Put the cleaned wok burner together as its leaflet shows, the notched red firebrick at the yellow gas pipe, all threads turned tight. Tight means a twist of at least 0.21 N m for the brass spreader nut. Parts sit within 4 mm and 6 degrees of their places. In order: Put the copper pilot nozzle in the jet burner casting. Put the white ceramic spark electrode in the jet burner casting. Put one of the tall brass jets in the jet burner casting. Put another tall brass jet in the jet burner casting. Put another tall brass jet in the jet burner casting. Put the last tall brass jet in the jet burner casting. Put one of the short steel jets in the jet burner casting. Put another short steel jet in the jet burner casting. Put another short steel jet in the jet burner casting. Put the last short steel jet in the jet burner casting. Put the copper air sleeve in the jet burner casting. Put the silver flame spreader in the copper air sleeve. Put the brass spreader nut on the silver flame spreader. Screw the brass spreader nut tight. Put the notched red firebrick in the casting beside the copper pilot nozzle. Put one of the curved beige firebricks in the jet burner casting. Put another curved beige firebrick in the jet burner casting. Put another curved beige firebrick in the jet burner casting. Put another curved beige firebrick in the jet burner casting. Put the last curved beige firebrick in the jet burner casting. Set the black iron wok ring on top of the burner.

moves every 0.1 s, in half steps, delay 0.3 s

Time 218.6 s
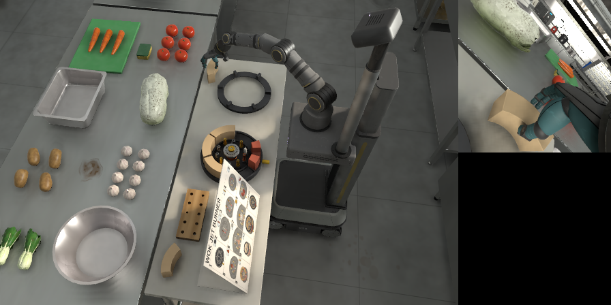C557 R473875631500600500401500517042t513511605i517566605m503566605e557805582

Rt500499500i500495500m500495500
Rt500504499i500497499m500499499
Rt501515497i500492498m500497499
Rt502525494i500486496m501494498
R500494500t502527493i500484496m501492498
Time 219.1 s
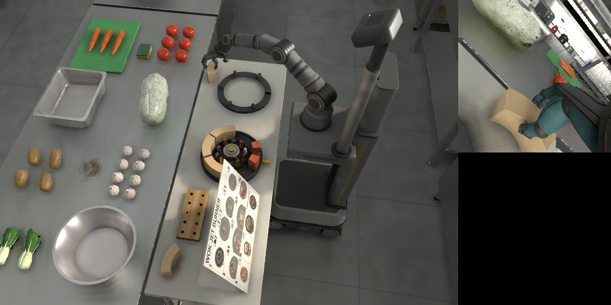C557 R473876631500600500401500517035t513513605i517561606m503561606e557806582

R500488500i499483495m500491497
R498476499
R500458497
R503428490500496500500t503526492
R506400477500492500500
R512390452500482500500e521440466
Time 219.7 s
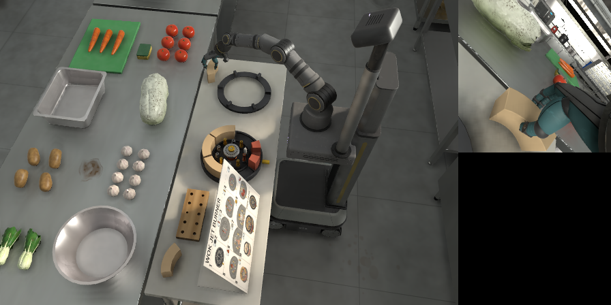C557 R473876631500600500401500517032t512516605i517560605m503560605e557805582

R518396422500470500500
R526424391500458500500
R532448368500450500500
R537470355500446500500
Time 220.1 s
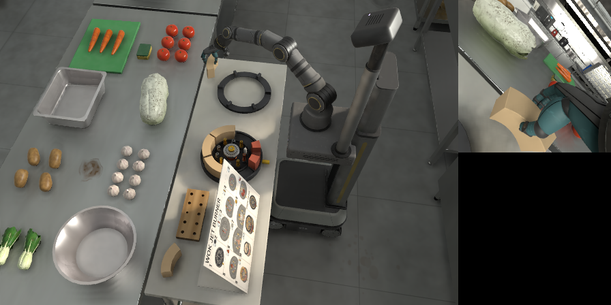C557 R473863628500600500401500513032t513516604i517560605m503560605e559799579

R537482347498442499500
R537490345498440499500
R538492343498440499500
R538492343498440499500t501526492m501491497
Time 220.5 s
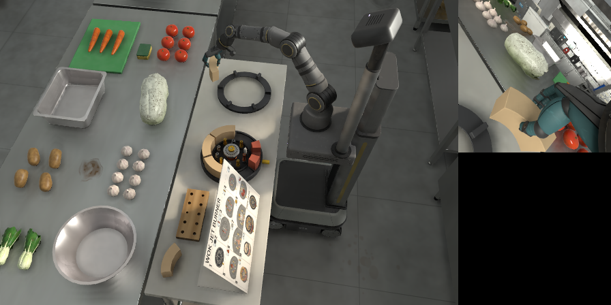C557 R478853610499600500401499489032t513516604i517560605m503560605e566788572

R538490343498440499500
R538492343500440497500
R538492343500440500500
R538492343500440500500
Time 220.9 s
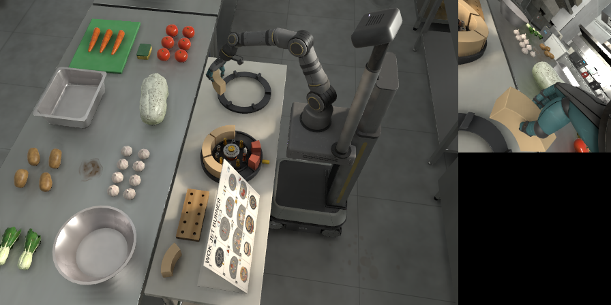C557 R484852582500600500411500455032t513516604i517560605m503560605e574779564

R539490344498440499500
R538490346498440499500
R538490346498442499500
R538492346498442499500
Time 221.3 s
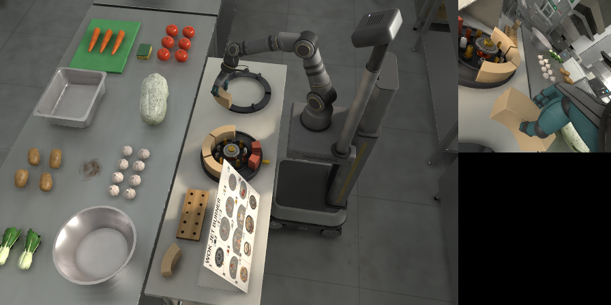C557 R489851560499600500427500432032t513516604i517560605m503560605e576776559

R538492346500442500500
R537490347500442500500
R537490347500442500500
R537490347498442499500
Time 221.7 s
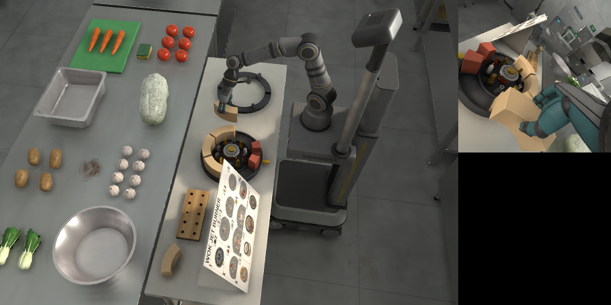C557 R495850536500600500453500412032t513516604i517560605m503560605e577775554

R537490347498440499500
R537490347498442499500
R537490347500442500500
R538490350499444502500
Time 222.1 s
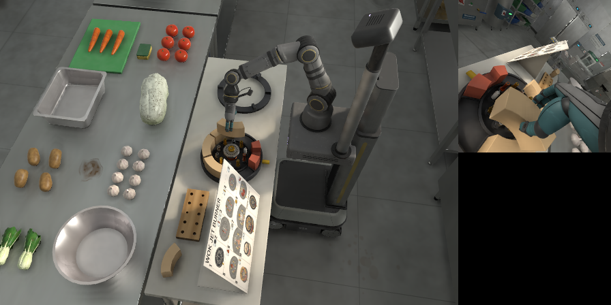C557 R501849511500600500483500401032t513516604i517560605m503560605e574775550

R536492359499446502500
R527504389497458500500
R520518423498470499500
R511522461
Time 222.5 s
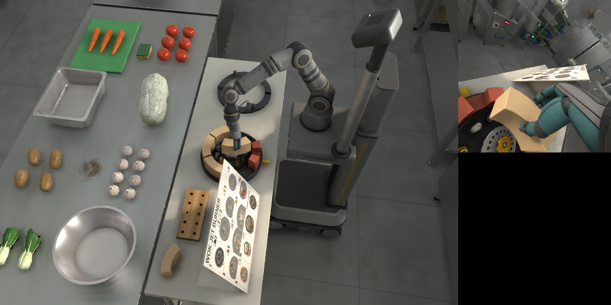C557 R506849487500600501515500401032t513516604i517560605m503560605e566779546

R504516483
R502508497499498502500
hold
hold
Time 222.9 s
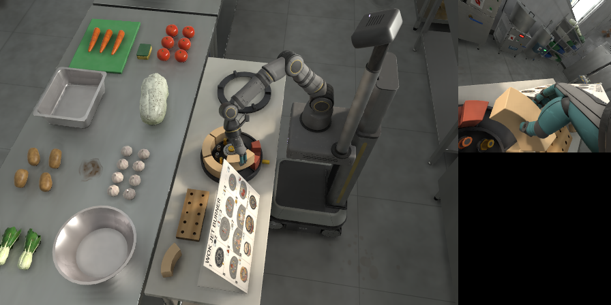C557 R510851471501600500534500406032t513516604i517560605m503560605e558784541

hold
hold
hold
hold
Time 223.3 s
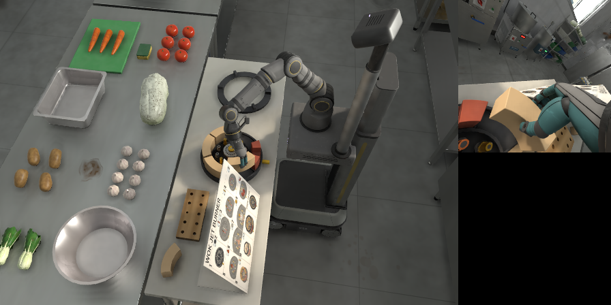C557 R510853471500600500535500406032t513516604i517560605m503560605e558785541

R501494506
hold
hold
hold
hold
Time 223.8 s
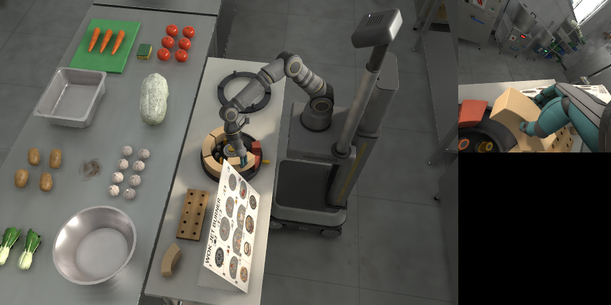C557 R510852471500600500535500406032t513516604i517560605m503560605e558785541

R502498504502498501500
R505500506500496503500
hold
R504500505
R500506503
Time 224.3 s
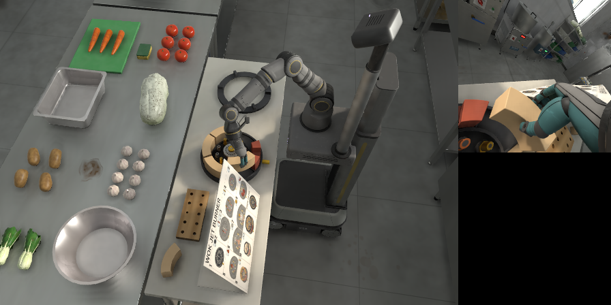C557 R510853471500600500536500407032t513516604i517560605m503560605e558785541

R500514503
R500526503
R500536503t501525492
R500546503
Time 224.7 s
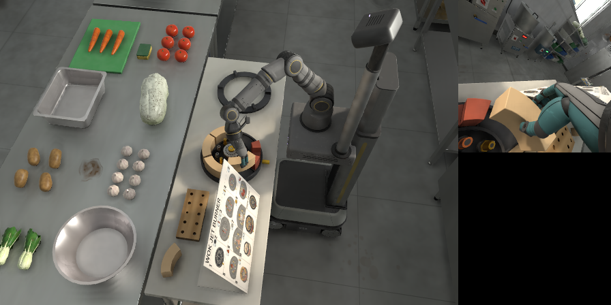C557 R511854472499600500537500407032t513516604i517560605m503560605e558785541

R500550503
R502554501
R502554501
R502546501
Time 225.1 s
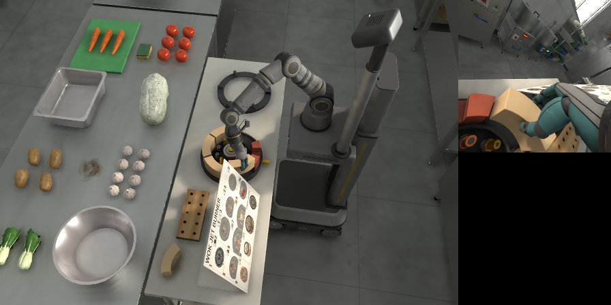C557 R511860472499600500537500407032t512516604i517560605m503560605e556786541

R500534503
R500520503
hold
hold
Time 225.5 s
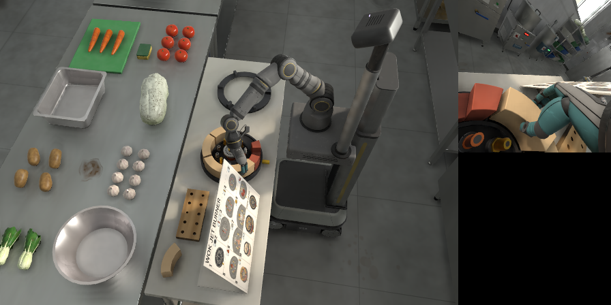C557 R511869472499600500537500407032t512516604i517560605m503560605e553789541

hold
R500498503t501520495i500487497m500493498
R500498503500502500500t500507499i500496499m500498499
Rt500499500i500501500m500501500
Rt500499500i500501500m500501500
R500494503500502500500t500498500i500502500m500502500
R500490503t500498500i500502500m500502500
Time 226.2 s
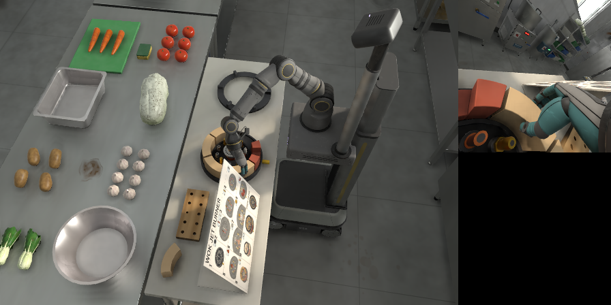C557 R511871472499600500537500407033t512516604i517561605m503561605e552790541

R502478501500500500500t500495500i500505500m500506500
R498466503500502500500t501491500i500510500m500510500
R490448510502518501500t501493500
R479436522503542500500
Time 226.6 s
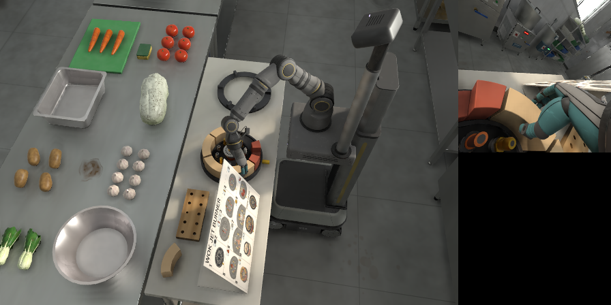C557 R511871472499600500536500407038t512513604i517563605m503563605e552790541

R468442531504568501500
R459460540504586501500
R454478544506596499500
R452486547506602499500
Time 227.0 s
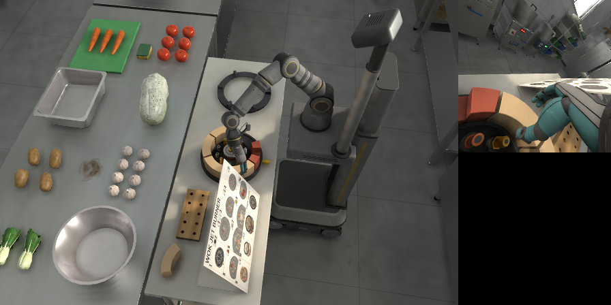C557 R509863474499600501524501403055t513506604i517573605m503573605e559784542

R451490549506602499500
R451490549506604499500
R450490550504604498500
R451490549502604497500
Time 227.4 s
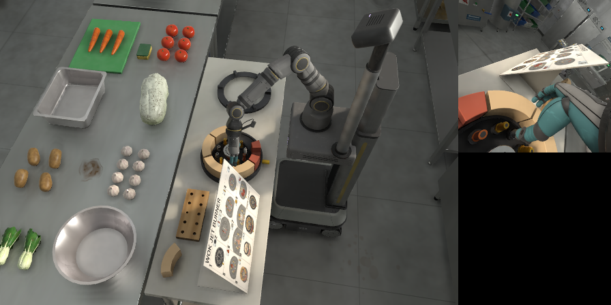C557 R503859479501600504479505402055t513505604i517573605m503573605e566779542

R449490547502604497500
R449490547502604497500
R449490547503604495500
R450490550503604495500
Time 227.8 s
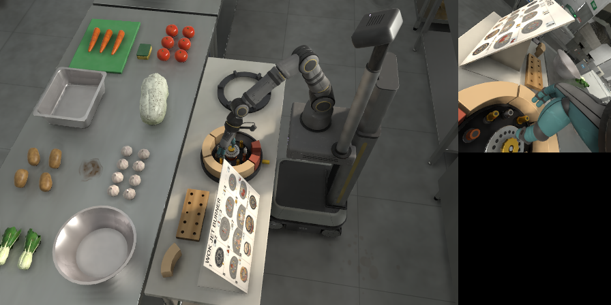C557 R495858487506600506430508429055t513505604i517573605m503573605e572776537

R450492550503604495500
R450496550502600497500
R458508542502584497500
R471520531501562498500
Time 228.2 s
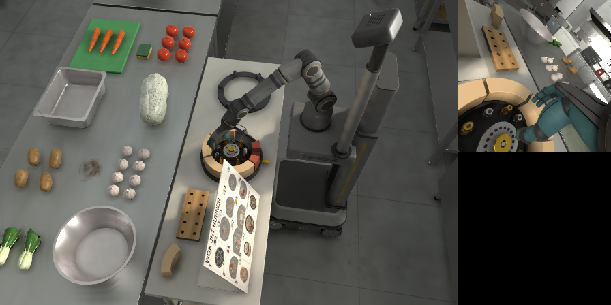C557 R488857494512599502403512478055t513505604i517573605m503573605e573776531

R484522518501536498500
R493518510
R497510505
R498506503
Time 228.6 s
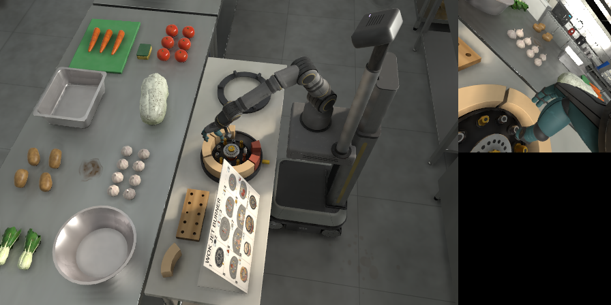C557 R481858501514599495405514529055t513505604i517573605m503573605e569780524

hold
hold
hold
hold
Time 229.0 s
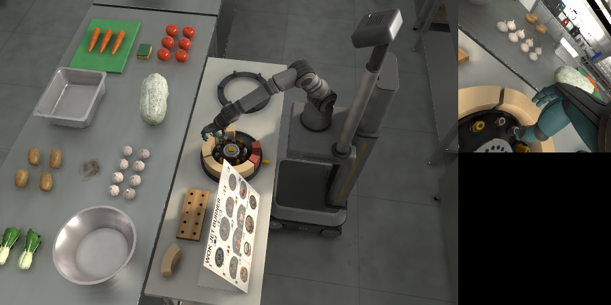C557 R480860502514599495407514533055t513505604i517573605m503573605e568781523

R500490503e502490497
R500474503e502474497
R502454501e503456500
R502438501e503446502
R500434500e503442502
R499436502e502442501
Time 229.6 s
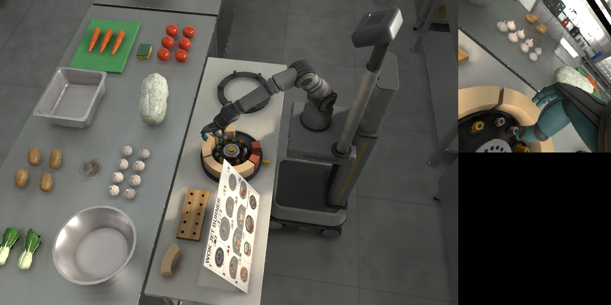C557 R480858502514599495407514533055t513505604i517573605m503573605e568780523

R499438502e500442500
R500448503e498444499
R500464503e497454498
hold
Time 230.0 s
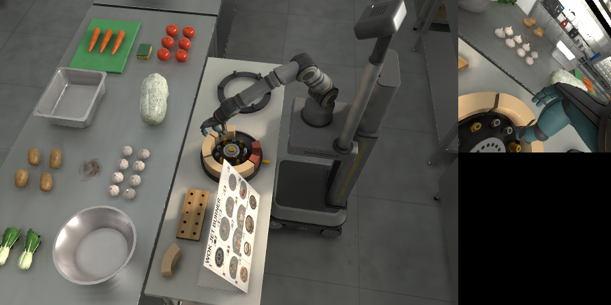C557 R480849502513599495407514533055t513505604i517573605m503573605e568771523

hold
R499496502
hold
hold
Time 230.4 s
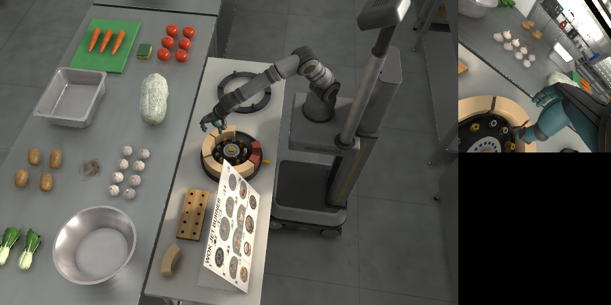C557 R480842502514599495407514533055t513505604i517573605m503573605e568763523

hold
hold
B501504500
B502512500
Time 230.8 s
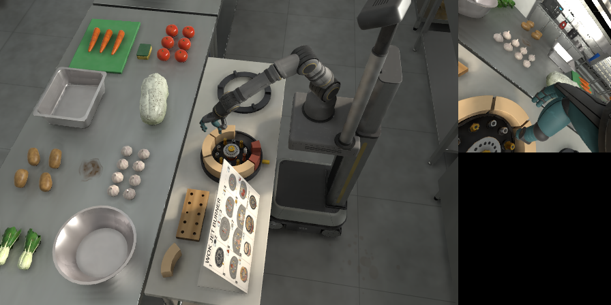C557 R480842502514599495407514533055t513505604i517573605m503573605e568763523

B503521500
B504529499
B505537499
B507544499
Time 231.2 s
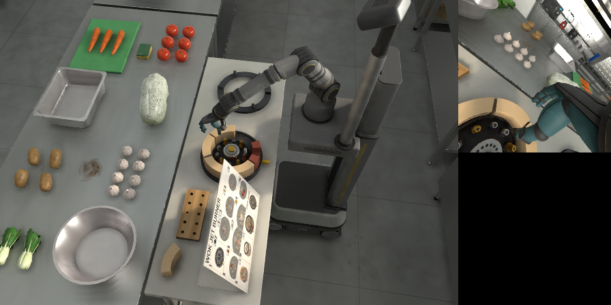C557 R479842499513599495407514533055t513505604i517573605m503573605e567763521

B508550500
B508556499
B509561499
B510565499
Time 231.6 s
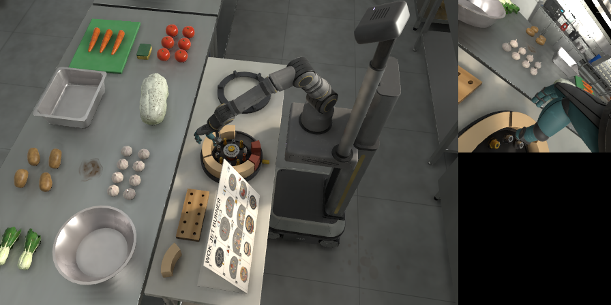C557 R474842483513599495407514533055t513505604i517573605m503573605e563763507

B510568499
B510571499
B511572499
B511572499
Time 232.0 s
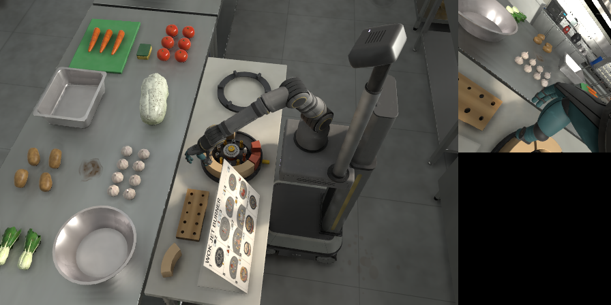C557 R466842458513599495407514533055t513505604i517573605m503573605e555763483

B511572499
B510570499
B510567499
B510564499
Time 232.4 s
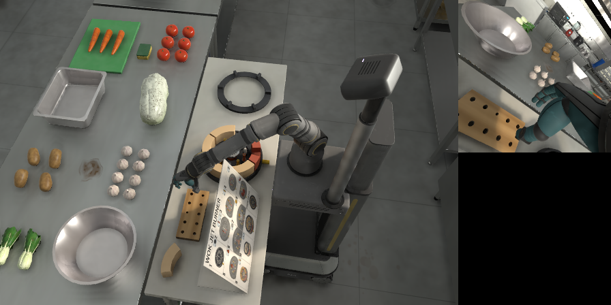C557 R455842426513599495407514534055t513505604i517573605m503573605e543763447

B509559499
B508554499
B507547499
B506541499
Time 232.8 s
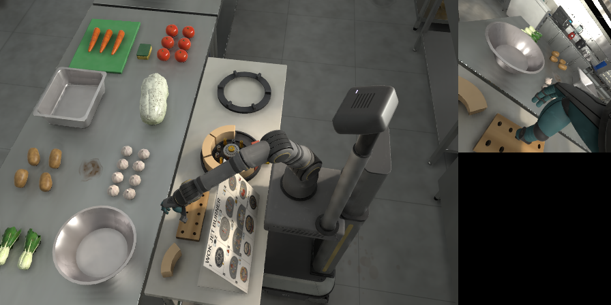C557 R447842403513599495407514534055t513505604i517573605m503573605e536763426

B505533499
B504526500
B503517500
B501509500
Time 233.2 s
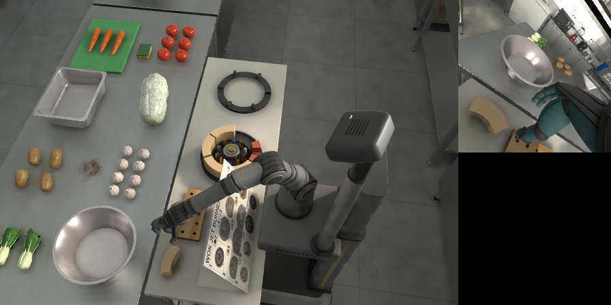C557 R441842385513599495407514534055t513505604i517573605m503573605e530763407

hold
hold
hold
hold
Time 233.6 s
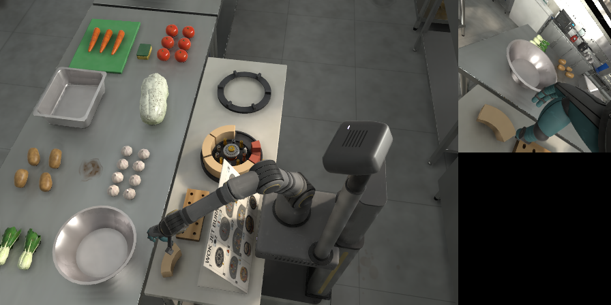C557 R439842379514599495407514534055t513505604i517573605m503573605e527763399

R501516498
R501536498
R502566494500498500500
R501590491
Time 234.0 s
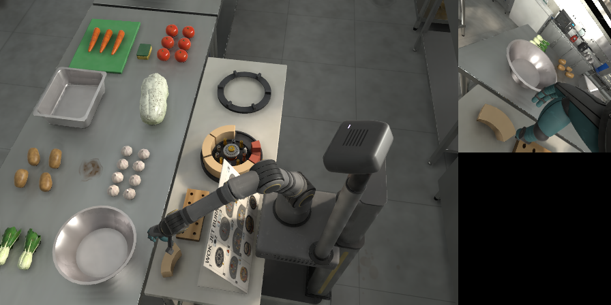C557 R439842379513599495407514534055t513505604i517573605m503573605e527763399

R504604488
R504606488500498500500
R503592490
R503570492
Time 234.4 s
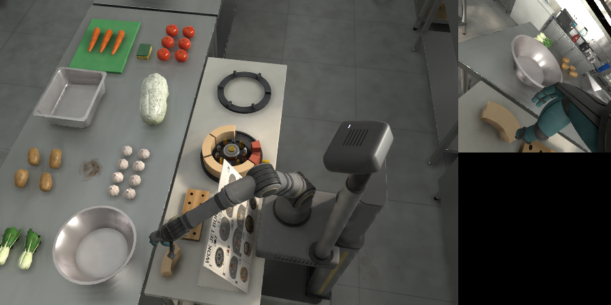C557 R439852378514599495407514534055t513505604i517573605m503573605e525765397

R501546496
R501526498
hold
hold
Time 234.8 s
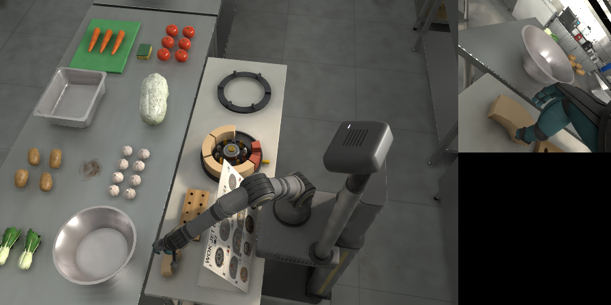C557 R440867376514599496407514533055t513505604i517573605m503573605e520771392

hold
hold
hold
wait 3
R499518502500498500500t500506500i500495500m500495500
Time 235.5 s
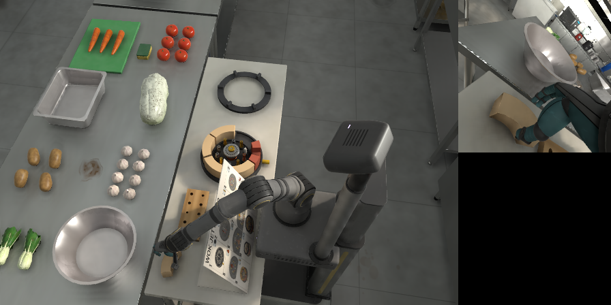C557 R440869375514599496407514533055t513505604i517573605m503573605e519772391

R496534502
R496542502i500495500m500495500
R498538503t500505500i500495500m500495500
R500526503t500504500i500495500m500495500
R502518501t500504500i500495500m500495500
Rt499500500i500495500m500495500
